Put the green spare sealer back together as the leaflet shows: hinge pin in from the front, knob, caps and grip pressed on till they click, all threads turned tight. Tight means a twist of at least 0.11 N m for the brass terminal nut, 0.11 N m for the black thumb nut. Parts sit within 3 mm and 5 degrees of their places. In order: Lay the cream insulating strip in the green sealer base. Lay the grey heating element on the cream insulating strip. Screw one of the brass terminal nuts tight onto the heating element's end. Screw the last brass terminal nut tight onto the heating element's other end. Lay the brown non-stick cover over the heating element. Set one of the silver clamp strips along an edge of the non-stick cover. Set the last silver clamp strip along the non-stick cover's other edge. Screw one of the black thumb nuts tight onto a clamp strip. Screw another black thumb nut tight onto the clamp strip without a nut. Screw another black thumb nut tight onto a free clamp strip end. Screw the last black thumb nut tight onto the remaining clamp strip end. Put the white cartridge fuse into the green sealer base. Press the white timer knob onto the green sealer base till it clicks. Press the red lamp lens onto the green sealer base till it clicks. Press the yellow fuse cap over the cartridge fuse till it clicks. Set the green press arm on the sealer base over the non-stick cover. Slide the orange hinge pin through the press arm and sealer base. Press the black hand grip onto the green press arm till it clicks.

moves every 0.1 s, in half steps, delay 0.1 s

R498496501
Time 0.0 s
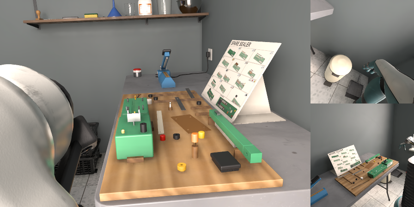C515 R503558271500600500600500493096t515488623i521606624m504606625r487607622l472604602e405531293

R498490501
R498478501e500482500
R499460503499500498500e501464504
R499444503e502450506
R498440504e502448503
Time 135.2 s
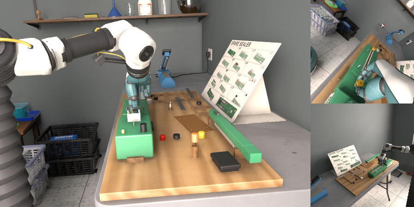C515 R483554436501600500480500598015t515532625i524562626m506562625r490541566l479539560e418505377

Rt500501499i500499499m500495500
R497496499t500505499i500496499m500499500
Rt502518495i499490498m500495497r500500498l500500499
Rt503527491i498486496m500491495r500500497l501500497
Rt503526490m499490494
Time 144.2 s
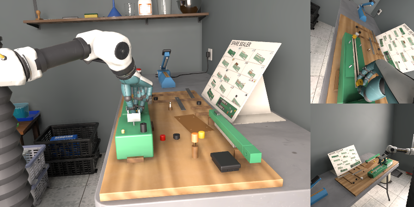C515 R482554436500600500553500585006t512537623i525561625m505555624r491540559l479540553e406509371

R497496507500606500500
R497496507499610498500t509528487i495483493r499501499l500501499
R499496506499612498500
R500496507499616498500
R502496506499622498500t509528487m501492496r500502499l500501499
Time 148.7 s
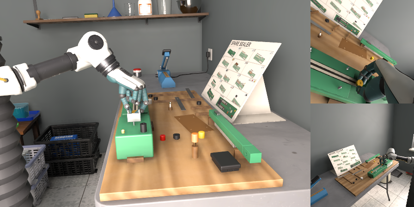C515 R482554436500600501598500480010t515534624i523561625m507557625r491541558l479541552e388521399

R502496503498622501500t502516495i499493498m499493497
R502496503498622501500t501500500i500501500m500499500r501499501l500499500
R502496503497570499500t500498500i500503500m500502500
R502496503497484499500t501497500i500505500m501504500
R499498503500412500500t501496499i500506500m500508499r500500502l500500501
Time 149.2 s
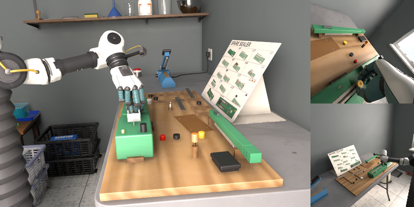C515 R482554437500600500553500415015t514531625i523562625m507559625r491540558l478541551e398517421

R497496499500384500500t502496499i500503500m500508499r499500504l501498503
R496494498499380498500t501497500m499506500r499499504l501499505
R497496499499378498500t500499500m500502500r500498503l500499503
R497496502500378500500m500499501r500500502l500500502
R498496501500382500500r500500502l500500502
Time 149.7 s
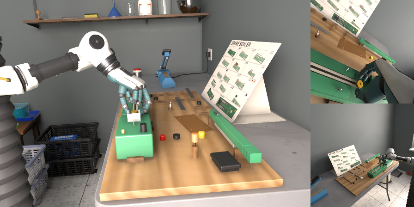C515 R482554436500600499600500498025t515527624i523566625m506567625r490539562l478539556e389521401

R498496501502388499500
R498498501503394501500r500500502
R498496501501396502500l500500502
R498496501501402502500
R499496503501406502500r500501501
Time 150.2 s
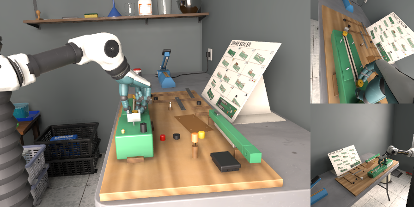C515 R482554436501600499560500580024t515527624i523566625m507566626r490539565l478539558e400513375

R501496502501408502500
R501496502501408502500t500503501i500497501m500494500
R500496500501406502500
R498494501501420502500t500504500i500496500
R498494501501454502500t500505500i500494500m500499500
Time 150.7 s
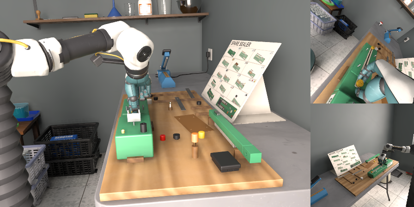C515 R482554436501600500484500599018t515529625i523564626m507562626r490540566l478539559e417505376

R497496502t500505500i500493500
Rt500505500i500499500
R497496499t501510497i499495498m499494498
Rt503522491i498489495m499488495r500500497l501500498
Rt504531486i497483493m499483492
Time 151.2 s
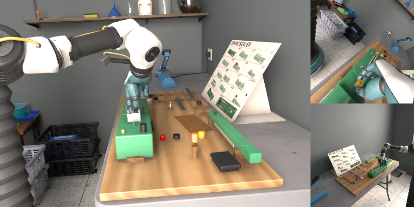C515 R482554436500600500472500596013t515533625i524561626m506561626r490540566l478539559e420505380

R498496501500518500500l501501497
R498496501500552500500t504530486i497483493m499484492r500500497
R496496501500580500500t504524490i498485495m500490496l500500498
R494496499500592500500i497484494m500493497r500500497l500500498
R494496502500592500500t508526489i496483493m500492496r500500497l500500498
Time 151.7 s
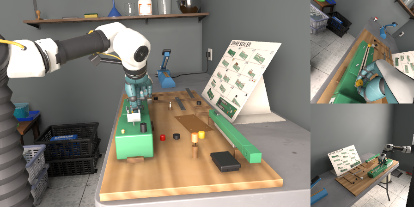C515 R483554436500600500510500599007t512536623i525560626m506555624r490540561l479540555e415506374

R495496503500594500500t508528487i495481492m499489494l500501498
R495496503501594497500r500501497l500501498
R498496504501598497500t509529487l500501498
R498496504499604498500m501491495l500501498
R498496504500610500500t510529487r499501499
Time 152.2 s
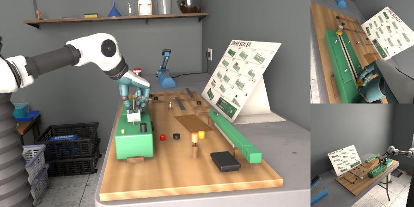C515 R482554436500600500580500560007t511536623i523560626m505555624r491541557l478541552e398514376

R501496504500612500500
R499496506500618500500
R499496506497624499500t511529486r500502499
R501496504497624499500
R501496504497612499500t509518494i498488496m499493497r500501500
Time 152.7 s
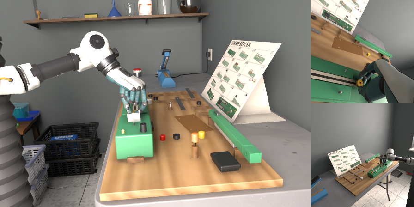C515 R482554436500600501593500464007t508536623i523560626m506556624r490542556l478542551e389521404

R500494507499580498500t503502500i500499500m500499500r500499500
R504492509499556498500t502495501i500503500m500507502
R503494508500544500500t504492502i500505500m501508502r500499500
R503494508500542500500t506489502i500508500m500511502r500499502l500499501
R501496504500540500500t508491501i500506500m500511501
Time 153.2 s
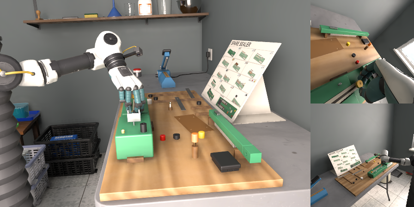C515 R482554436501600500559500420010t506534623i523562625m506557624r490542556l478542551e396518419

R499496503500518500500t508493501i500502500m500510501r500499506l500498505
R498498501499460503500t504498501m500504501r500499504l500499504
R497496499500408500500t501501501m500501501
R495496496500382500500m500498500r500500502l501499503
R495496496499378498500r500500502l501499503
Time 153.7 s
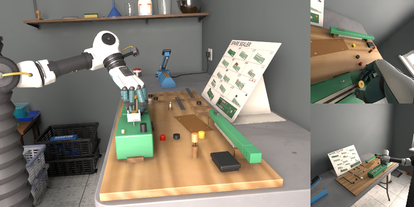C515 R482554437500600500577500436025t515526625i523566626m506568626r490540562l478540556e394518417

R499496498499378498500
R498496501502378499500r500500502l500500502
R499496503502382499500r500500502
R498496501502386499500r500500502
R498496501502390499500
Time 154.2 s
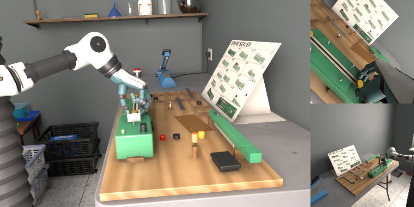C515 R482554436500600499594500533024t515527625i523566626m506566625r490540565l478539559e391520390

R498496501502394499500
R498496501501400502500
R499494503501404502500
R499494503501408502500i501499500
R497496502501408502500t500506500m500495500
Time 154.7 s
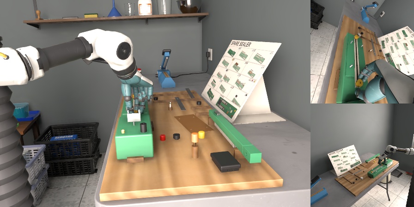C515 R483554436500600499534501594024t515527625i523567626m506566625r490540566l478539559e407509372

R498496501503406501500i501500500
R498496501503414501500t500507500m500495500
R498494501501448502500t500506500m500494500
R498494501501480502500t500501500m500494500
Rt501509497i499495499m500497498
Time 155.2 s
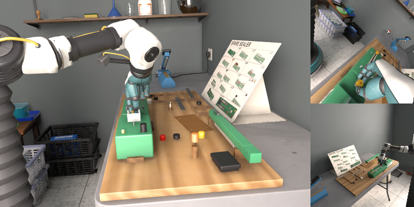C515 R482554436500600500472500596015t515533625i524566626m506560626r490540566l478539559e420505380

Rt502519492i498490497m499493495r500500498l501501498
Rt503529488i498486496m499489493r500500497
R497496502499528498500t504531486i498487495m499485492l501500497
R497496502499564498500t503525489i499489496m500488494r500500497l501500498
R495496503500586500500t503523490m500490495r500500497l500500498
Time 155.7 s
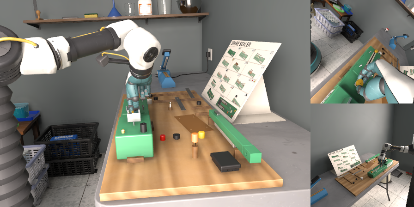C515 R483555436500600500484500599009t514536624i524562625m505558624r490540563l479540557e419505379

R495494503500592500500t505526489i498488496m500491496l500500498
R495494503502592499500t508528487i497487496m500489495r500500497l500500498
R496494505502592499500t511528487m499488494l500501498
R498496504502598499500t514528487m499487493r500501497l500501498
R498496504500604500500t516526488i497487495l500501498
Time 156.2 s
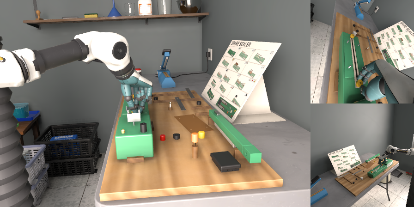C515 R483554436500600500558500581001t506542621i524561625m505555623r490540559l479540554e405510372

R493494507499608498500t512524489m500493497l500501498
R491496508499610498500t511522490i498486495r499501499
R490498507500614500500t509518491r499501499l500501499
R493498507500620500500m500487495
R494498509500622500500t510516492i497489496m500485493r500501499
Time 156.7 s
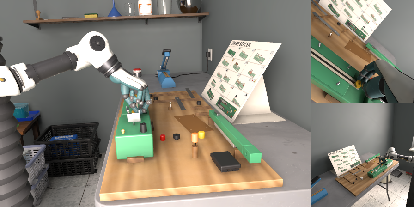C515 R483554435500600500600500500000t508552618i524557624m505558624r490542557l478542551e390520394

R492498510500624500500
R494496512499604498500t509510495i498492497m500487493r500501500
R495496511499574498500t507494502i500500499m500495497r500500503l500500502
R495496511500550500500t505478506i501508501m501504499r500498509l501499504
R496494512501542502500t504473507i501511502m501506499r500498508l501498505
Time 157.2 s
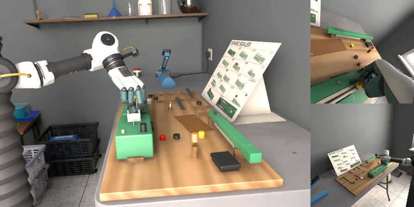C515 R483555435501600500566499425000t509555616i523556623m505561625r490542558l478542552e394519417

R498496501500498500500t506468509i501510503
Rt508463510m499506501r500500502
Rt511463509m500503501r500500502l500500502
Rt512462508i500499500
R497510509t515461507r500500501l500500502
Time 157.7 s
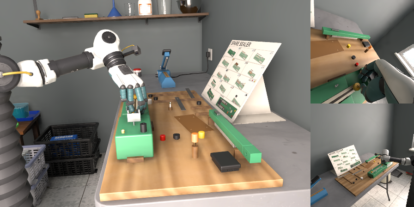C515 R483553434501600499565499424016t508535621i524567626m507566625r490540566l479540557e396518417

Rt511484501
R498502504500476500500t499509499
R496504508500438500500t497517499m500499500l500499501
R493506507500414500500t495520499
R494506502500404500500t495510499i500496500m500497500
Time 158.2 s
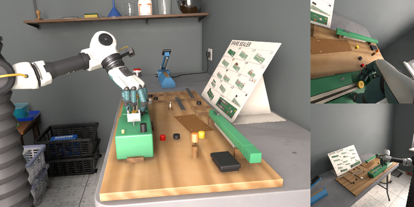C515 R482554437500600500582500443034t520517625i524566626m506567625r490540566l478539559e393519415

R496506498500402500500t495509499i500493500m500495500
R498506497499404498500t496506500m500495500
R500498500501430497500i500493500m500495500
R497496502501466497500t500505500i500493500m500495500
Ri500498499m500495500
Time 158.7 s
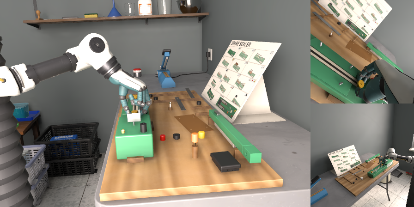C515 R482555437500600500599500511016t515529625i524559626m506561626r490540566l478539560e389520395

Rt500501500m500494500
Rt501510497i498491497m500496498r500500499
R496498501500506500500t502522492i497485495m499490494r500500497l501500498
R496500501501526502500t504532486i496480493m499485491
R498500501499546503500t504532486m499484491r500500497l501501497
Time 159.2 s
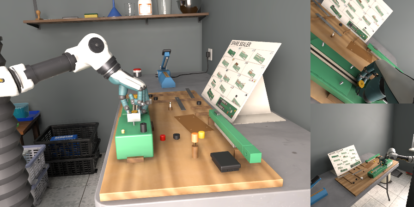C515 R482555437501600500600499510011t515532624i525557626m506559626r490540565l479539559e389520394

R498500501498556501500r500500497
R497498502498558501500t503531486m498483491r500500497l501500497
R497498502498558501500i493486493r500500497l500500498
R497500499498558501500t507531486i493488494m497480489r500500497l500500498
R497500499501558502500i494490495m496478488l500500498
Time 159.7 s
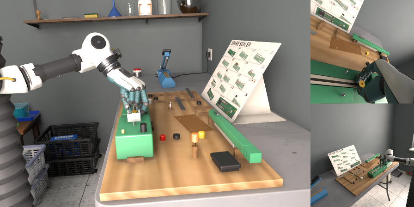C515 R482555437501600500594499467008t512533624i527551625m509562626r490540561l479540555e389521407

R497498499500482500500t511530487r500501497l500501498
R496496498t514530487m493477488l500501498
hold
hold
Rt511530486r499501499l500501499
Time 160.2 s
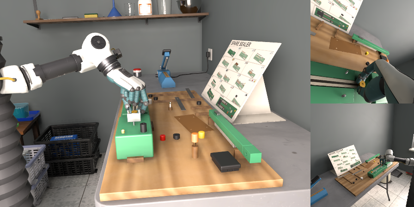C515 R482555438501600501594499466007t512534624i524551625m510561626r490541557l478541552e388521408

Rt506518494i498494498m495487494r500501499
R498496497t500502500i500499500m499499500r500500501l500500501
R498494497t499498500i500502500m500502500r500499501l500499501
Rt500496500i500504500m502504500
R498494497t501492500i501515501m501508499r500500502l500499501
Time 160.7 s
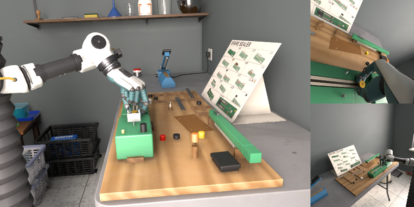C515 R482555438501600500594499466012t512531624i525553625m510563626r490541558l478541552e389521408

R499492498t502492500i500515500m498507499r500500504l500500503
Rt502497500i499514499m497502499r500499504
R498494501i499504499r500498503l501499503
Rt501502500i499499500m498498500r500499503l500500502
hold
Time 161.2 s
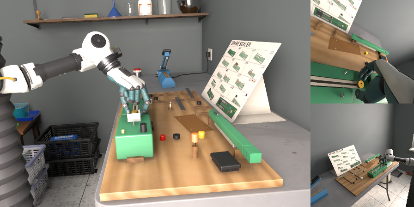C515 R482554437501600500594499465028t514526624i524569625m508568625r490539562l478540556e389521408

Rm499499500r500500502l500500502
R498494501r500500502
R498478501500498500500r500501502l501499503
R503456498500494500500t500495500i500506500m500505500l501499502
R523436477500482500500t500483500i500518500m500517500
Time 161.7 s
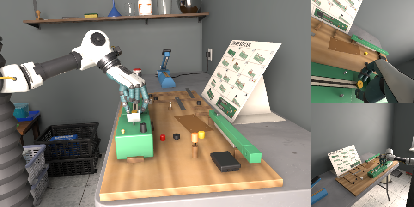C515 R482552437501600500594499466026t515526624i524567625m507567625r490540565l478539559e389521408

R546430454500468500500t500478500i500522500m500522500
R571446427498458501500
R584470410499454503500
R588498405499452503500
R585518409500454500500
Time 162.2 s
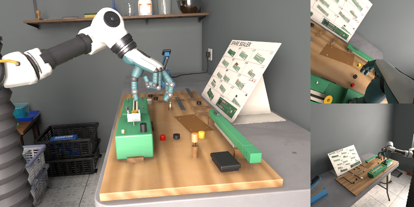C515 R498541421499600499600501497070t515504624i524589625m507589625r490540566l479539560e405514385

R563536432502462499500
R536546461502472499500
R514536485502484499500
hold
hold
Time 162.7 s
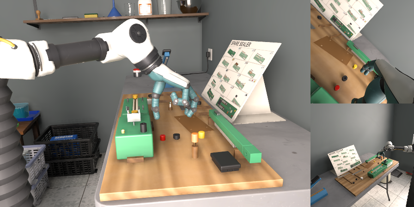C515 R510549409499600500597501523071t514504624i524590625m507590625r490540566l479539560e414503368

hold
R497498499 B502501500
B508504500
B517509499
B526515499
B535520499
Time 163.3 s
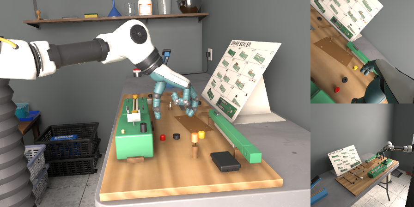C515 R511549411500600500597500523071t514504624i524590625m507590625r490540566l479539560e415503371

B541523499
B544524498
B545525498
B544524498
B540522499
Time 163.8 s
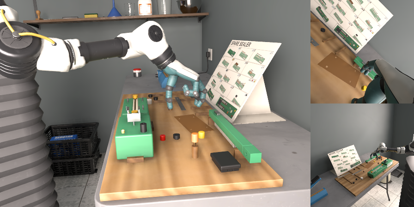C515 R521549434499600500597501522071t514504624i524590625m507590625r490540566l479539560e425503393

B533518499
B525514499
B516509499
hold
hold
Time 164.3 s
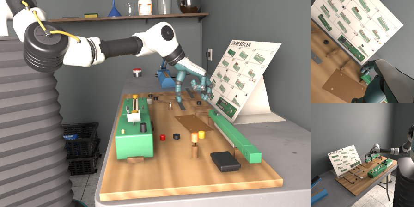C515 R529550451499600500598501522071t514504624i524590625m507590625r490540566l479539560e432503409

hold
hold
hold
hold
hold
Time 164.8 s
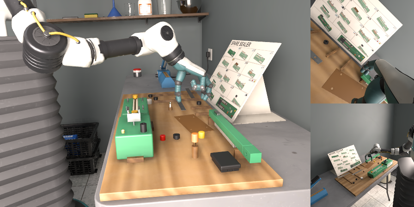C515 R528550450499600500598501522071t514504624i524590625m507590625r490540566l479539560e432503410

hold
hold
R496500505
R497510509
R497534509
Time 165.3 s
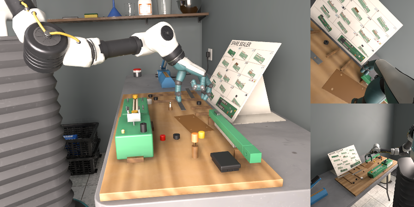C515 R528550451499600500598501522071t514504624i524590625m507590625r490540566l479539560e432503410

R499554506499498498500
R498554504
R498540501
R498520501502500499500
hold
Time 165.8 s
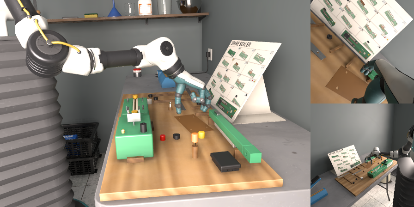C515 R528560452500600500597500523071t515504624i524590625m507590625r490540566l479539560e430507416

hold
hold
R497516499
R497532499
R498532501
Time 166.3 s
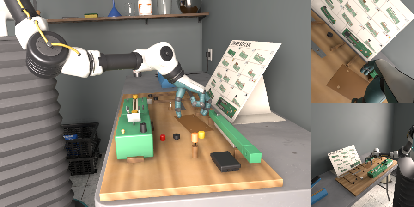C515 R528564452500600500597500523071t514504624i524590625m507590625r490540566l479539560e429508417

R499518503
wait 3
R498498501
R498500501
hold
hold
Rt500506500i500494500m500495500
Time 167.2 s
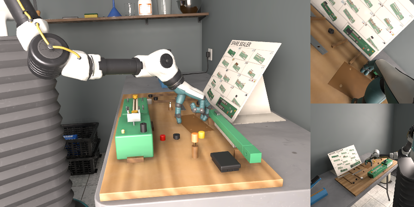C515 R528568452500600500597500523071t514504624i524590625m507589625r490540566l479539560e429509420

hold
Rt500506500
R496498501498500501500t500505500i500495500m500495500
Rt500505500i500495500m500495500
R498500501t500505500i500495500m500495500
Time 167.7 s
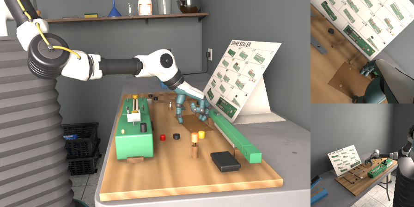C515 R528568452500600500597500523059t515510624i524583625m507586625r490540566l479539560e429509420

R498500501t501500500i500500501m500495500
Rt500501500i500499500m500499500
Rt501506500i500498500m500498500r500500499l500500499
Rt501510499i500496499m500496499r500500497l500500497
R498498501t501510500l501500497
Rr500500497
